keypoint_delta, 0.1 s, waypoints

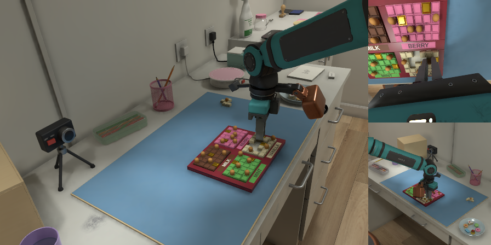R 177 483 739, 0 100 0, 42 0 91, 10. Camera 527, -4 50 87, 100 9 0

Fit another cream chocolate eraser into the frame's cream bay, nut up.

R500505499504501510495501492
